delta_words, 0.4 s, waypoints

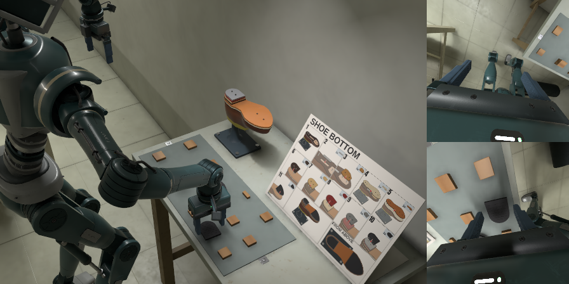R -14 1036 890, 0 100 1, -90 1 -44, 65. L -391 761 1417, 0 100 0, 68 0 -73, 110. Base. Camera 1077, 0 63 78, 100 0 0

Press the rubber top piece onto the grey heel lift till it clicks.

R down 18 L right 0 B500500500
